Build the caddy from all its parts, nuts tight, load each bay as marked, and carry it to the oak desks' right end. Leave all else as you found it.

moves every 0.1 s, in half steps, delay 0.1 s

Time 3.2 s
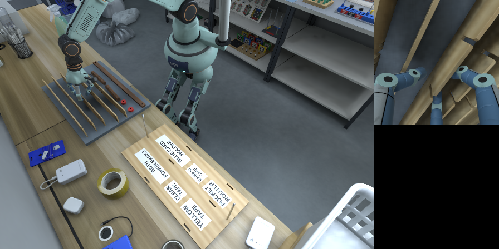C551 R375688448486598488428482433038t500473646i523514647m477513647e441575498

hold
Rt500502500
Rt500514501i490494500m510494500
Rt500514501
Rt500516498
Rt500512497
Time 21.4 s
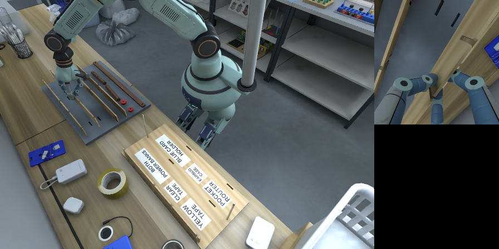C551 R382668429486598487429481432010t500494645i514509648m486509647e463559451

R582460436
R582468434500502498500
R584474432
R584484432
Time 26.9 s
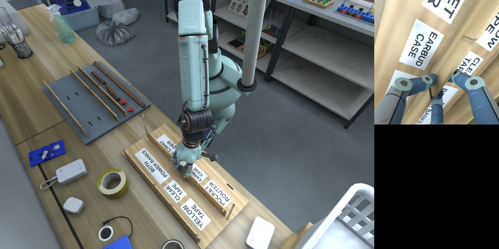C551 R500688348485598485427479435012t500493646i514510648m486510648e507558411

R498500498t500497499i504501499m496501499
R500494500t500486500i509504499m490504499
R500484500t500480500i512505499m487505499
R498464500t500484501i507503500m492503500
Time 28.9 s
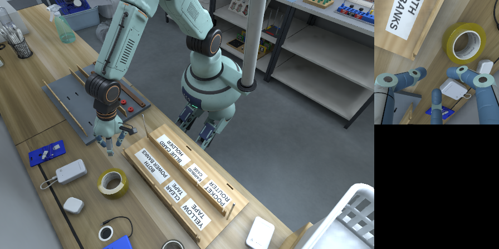C551 R429669364486598486427481434038t500473647i523514647m476514647e481557428

R402498553
R402500557
R404500559
R408500563
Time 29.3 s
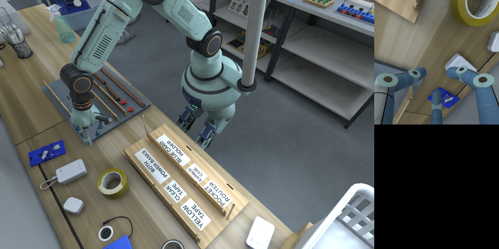C551 R407669376486598486427481434038t500473647i523514647m476514646e472560431

R408498565
R410500567502498500500
R412500567
R412500571
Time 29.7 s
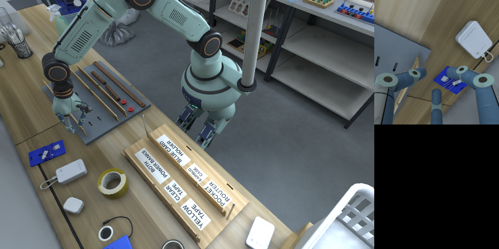C551 R385669392487598487428482433038t500473647i523514647m476514646e462566436

R414500572
R416504576
R422508580
R434514586
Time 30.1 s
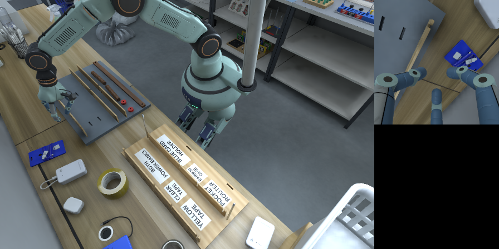C551 R369669406487598487428482433038t500473647i523514647m476514647e452574442

R447522592
R463528588502500502500
R478528578
R490524560
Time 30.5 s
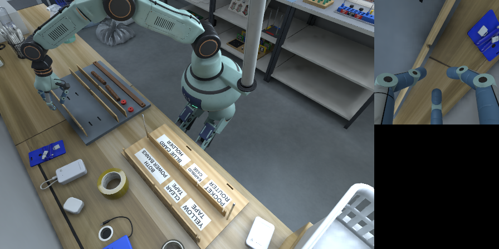C551 R359674425487598487428482433038t500473647i523514647m476514647e446579450

R496520544
R498510524
R500504508
hold
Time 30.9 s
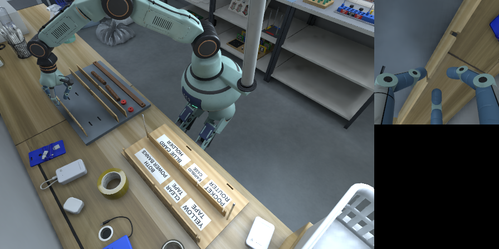C551 R358677433486598488428481433038t500473647i523514647m476514647e445579452

hold
R500512498500498498500
R500526500
R500534500
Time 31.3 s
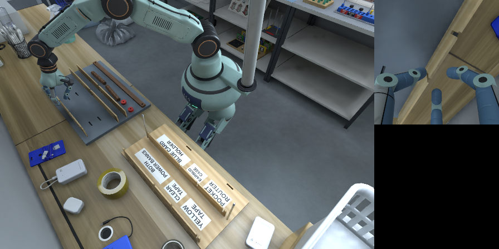C551 R358679433487598488428482433038t500473647i523514647m476514647e444581452

R502534500
R504532500
R504526502
R502514502
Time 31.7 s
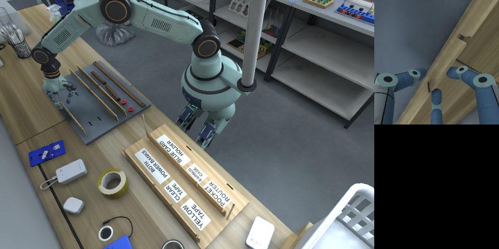C551 R358687433487598488428482432038t500473647i523514647m476514647e442583452

R500504502
hold
hold
Rt500510500i492495500m509495500
Rt500515501i490494500m510494500
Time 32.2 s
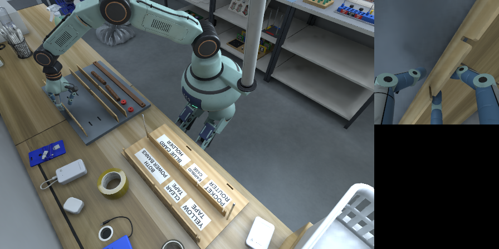C551 R358688433487598488428482433037t500473647i523513647m477514647e442583452

Rt500515500
Rt500514498
hold
Rt500510496
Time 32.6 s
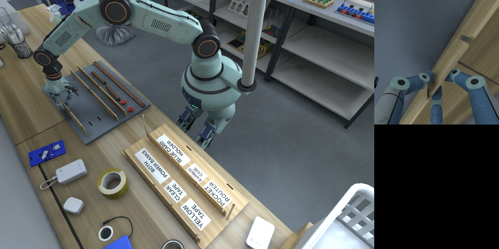C551 R358688433487598488428482433012t500491647i514509647m486509647e442583452

Rt500513494i499498499m502498500
Rt500516491i498496498m503496499
Rt500517490i498493498m504493499
Rt500515490i497489497m504489497
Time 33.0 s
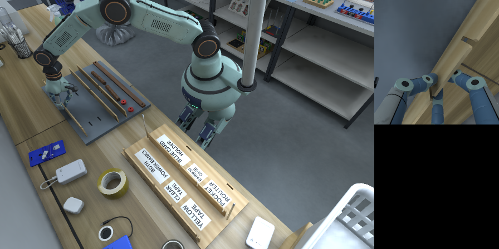C551 R358688433487598488428482433011t500495645i514511647m486511648e442583452

Ri497486496m504486495
hold
R500496500
R500482500
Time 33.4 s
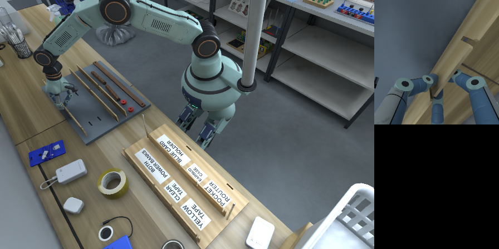C551 R358688433487598488428482433010t500495645i514510647m487510647e442583452

R502464500
R510454504
R524450508
R550456518
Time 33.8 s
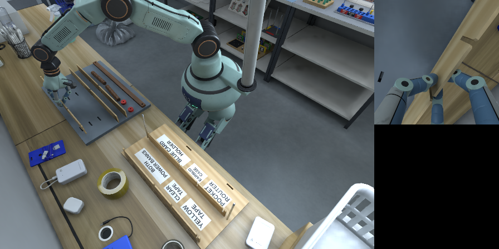C551 R361679434487598488428482433010t500494645i514510647m487510647e446577452

R574462526
R590466531
R596464535
R600464535
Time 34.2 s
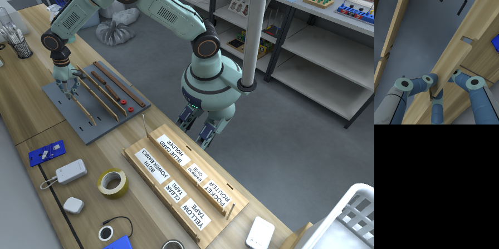C551 R376672439486598487428481433010t500494645i514510647m487510647e460560455

R600464535
R602464533
R602466529
R604468521
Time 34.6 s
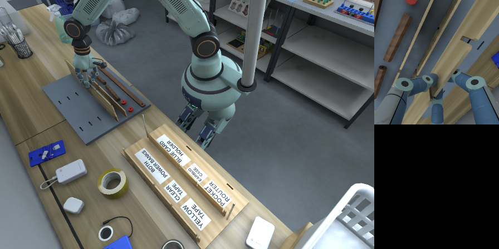C551 R398664447486598487428481433010t500494645i514510647m487510647e478547458

R606470511
R608474499
R608480485
R608484471
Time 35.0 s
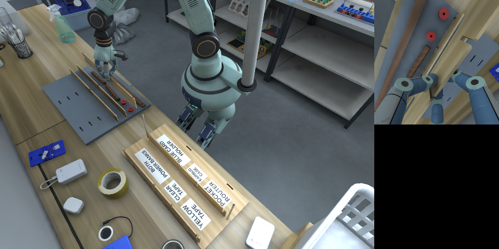C551 R421658449486598487428481433010t500494645i514510647m487510647e499538459

R604488461502502498500
R600494451
R594498443
R592498435
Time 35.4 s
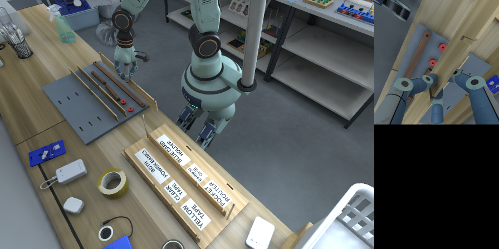C551 R445656438486598489428482433010t500494645i514510647m487510647e517535463

R590498433
R588500429
R586500426
R584500424
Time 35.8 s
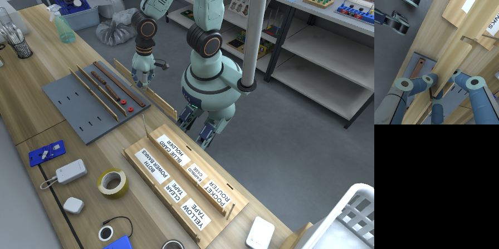C551 R462656426486598489428482433010t500494645i514510647m487510647e523535472

R582498420
R580498416
R576500414
R574504414
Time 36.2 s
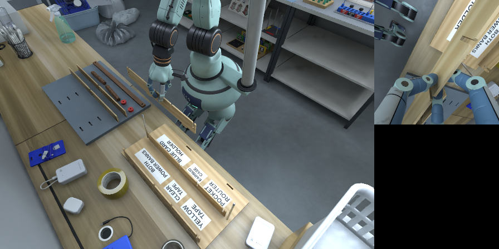C551 R482656407486598489428482433010t500494645i514510647m487510647e515535473

R571508412
R573516412
R571526412
R568538416498502498500
